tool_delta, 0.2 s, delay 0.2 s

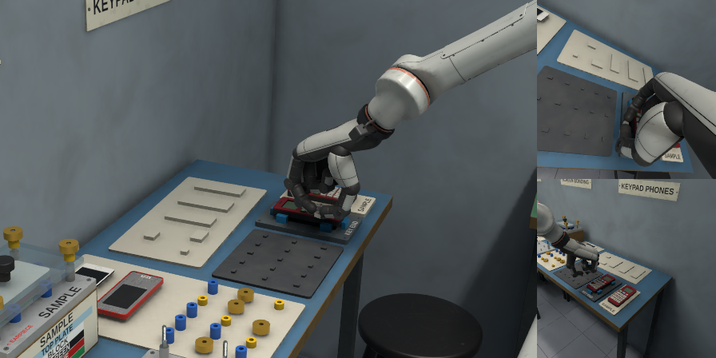R 117 652 1415, -2 100 -2, -78 0 63, 0, tips 25 51 155, 26 81 157, 9 63 92, -14 59 82, -31 58 74. Base. Camera 705, 2 38 92, 100 -5 0

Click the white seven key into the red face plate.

R495502499501501476500t500504498i500496498m500499500r500500500l501500500 B500500500
